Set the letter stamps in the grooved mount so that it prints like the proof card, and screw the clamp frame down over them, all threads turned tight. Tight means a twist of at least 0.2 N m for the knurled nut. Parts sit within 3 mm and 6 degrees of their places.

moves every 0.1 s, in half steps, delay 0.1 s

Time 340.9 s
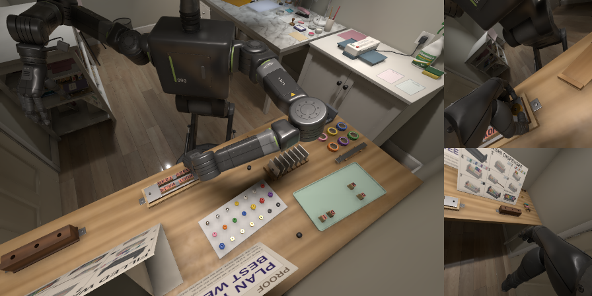C554 R364613375500600500485500401096t515488623i521606624m504606625r487607622l472604602e347576474 L478669349498600503550503414018t520477607i517431608m506457574r490460566l479461560e557598346

L535498481t498498500
L549498512t499499500
L531498537t500500499e533492512
L503500540t501500500e504492501
L466500516e472496489
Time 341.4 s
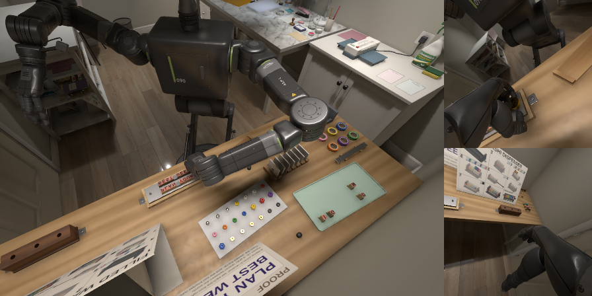C554 R363614375500600500484500401096t515488623i521606624m504606625r487607622l472604602e347576474 L482669348498600503550504413017t516474606i517429608m506457574r490460566l479461560e561599348

L453500488
L471498464t499499500
L504500463
L535500481
L549500512
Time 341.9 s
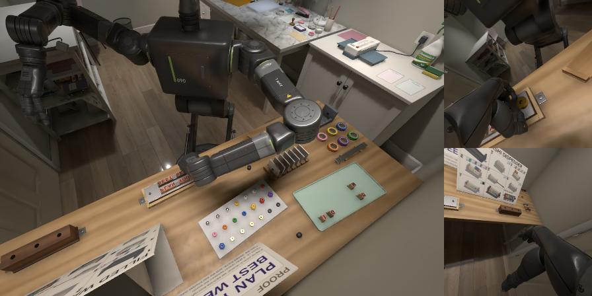C554 R363614375500600500485500401096t515488623i521606624m504606625r487607622l472604602e347576474 L476669347498600503550504413017t517476607i517431608m506457574r490460566l479461560e555599346

L531498537e533492512
L503500540e504492501
L467498518e472496489
L455500488e456504483
L471498464e470506489
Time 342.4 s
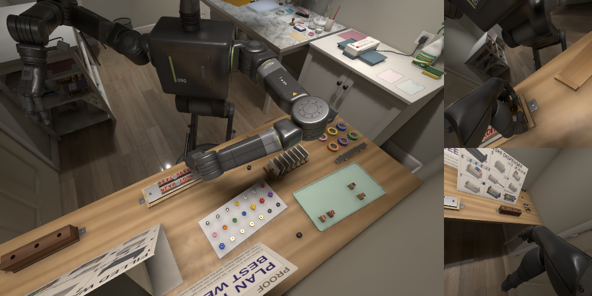C554 R364614375500600500485500401096t515488623i521606624m504606625r487607622l472604602e347576474 L480669351498600503550504413017t518476607i517431608m506457574r490460566l479461560e559598347

L501500461e489506496
L533498482t498498499e519498507
L549500512t499500500
L531498537
L503500542t501500500
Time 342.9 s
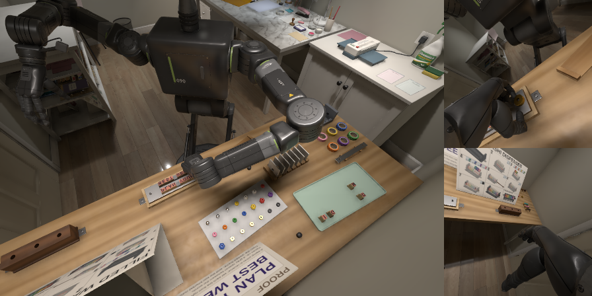C554 R363614375500600500484500401096t515488623i521606624m504606625r487607622l472604602e347576474 L480669346498600503550504413017t516475606i516428609m506457574r490460566l479461560e559598347

L469498518t501500500
L454500490
L460500483
Lt497497499
hold
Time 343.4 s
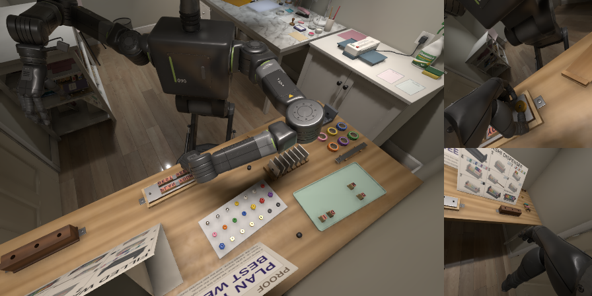C554 R364614375500600500485500401096t515488623i521606624m504606625r487607622l472604602e347576474 L476669348498600503550504414018t519477607i517431608m506457574r490460566l479461560e555599346

Lt498497499
hold
hold
L511498482e500494500
L525498467t501498500
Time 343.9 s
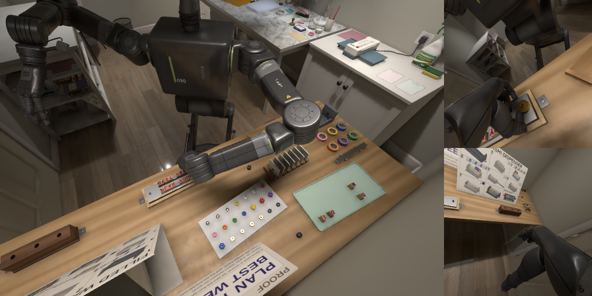C554 R364614375500600500485500401096t515488623i521606624m504606625r487607622l472604602e347576474 L475669349498600503550504413016t516475606i517431608m506457574r490460566l479461560e555599345

L543498480t501499500
L549500512t501501500
L529500536
L501500540
L469498518e472496489
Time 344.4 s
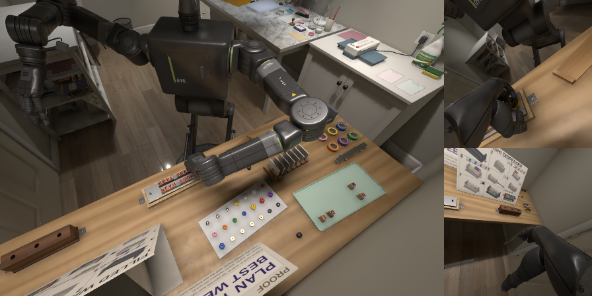C554 R363614375500600500484500401096t515488623i521606624m504606625r487607622l472604602e347576474 L482669348498600503550504413016t517474606i517429608m506457574r490460566l479461560e561599348

L455498490
L471498464
L499500462
L533498482
L549498512
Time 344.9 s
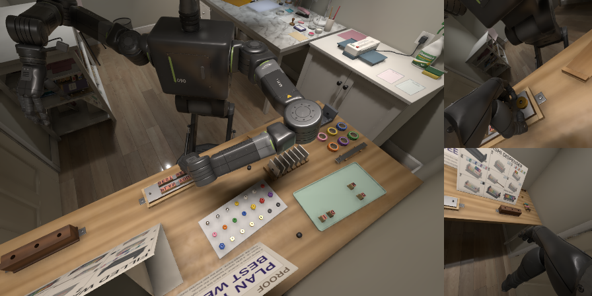C554 R364614375500600500485500401096t515488623i521606624m504606625r487607622l472604602e347576474 L476669347498600503550504413017t517475606i517431608m506457574r490460566l479461560e555599346

L533498537e533492512
L503500540e507492503
L467498518e472496489
L453500488e456504483
L471500464e467506488
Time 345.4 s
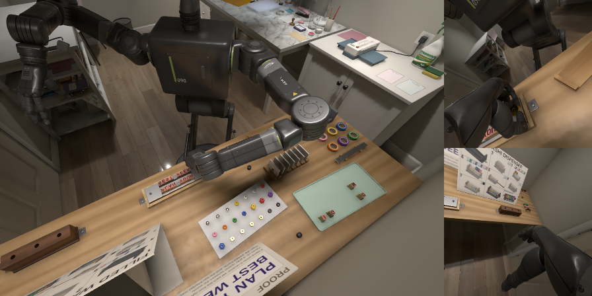C554 R364613375500600500485500401096t515488623i521606624m504606625r487607622l472604602e347576474 L480669351498600503550503413017t518476606i517431608m506457574r490460566l479461560e559598347

L499502462e489506496
L533498482t498499500e522498508
L547498512
L531498535t500500501
L503500540t501500500
